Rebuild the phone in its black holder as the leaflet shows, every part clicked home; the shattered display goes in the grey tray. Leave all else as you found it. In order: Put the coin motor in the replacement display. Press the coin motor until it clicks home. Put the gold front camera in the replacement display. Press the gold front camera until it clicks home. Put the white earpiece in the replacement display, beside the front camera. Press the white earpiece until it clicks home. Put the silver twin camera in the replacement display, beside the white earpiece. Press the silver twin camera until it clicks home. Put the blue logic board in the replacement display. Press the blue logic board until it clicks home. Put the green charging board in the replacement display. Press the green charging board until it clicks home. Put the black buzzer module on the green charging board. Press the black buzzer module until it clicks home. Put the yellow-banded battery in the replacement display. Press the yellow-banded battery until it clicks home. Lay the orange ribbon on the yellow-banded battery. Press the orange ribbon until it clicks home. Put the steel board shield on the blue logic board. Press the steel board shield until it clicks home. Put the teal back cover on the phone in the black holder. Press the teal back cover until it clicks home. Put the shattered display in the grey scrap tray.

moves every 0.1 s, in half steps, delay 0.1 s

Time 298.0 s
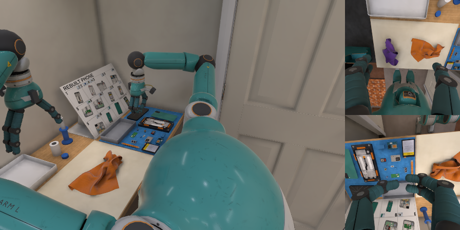C530 R464620465500600500463500407011t500485629i512513631m488513631e537571482 L406588375500600500534500594126t500575645i512426647m488426647e410562308

R492532522500492500500t500506497i500495498m500495498
R486556538500488500500t500502499i500498499m500498499
R479576548500486500500t500506497i500494498m500494498
R476588558500482500500t500498502i500501501m500501501
R475594563500480500500
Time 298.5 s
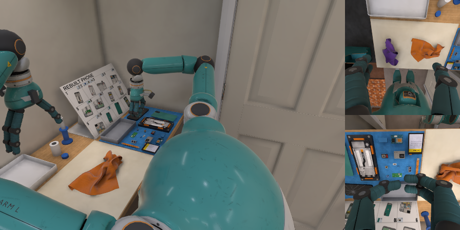C530 R460633474500600500472500404002t500490627i512509629m488509629e534573483 L406588375500600500534500594126t500575645i512426647m488426647e410562308

R475594563499482502500
R477588557499484502500
R481576550502486501500
R484560539502488501500
R488540526502492501500
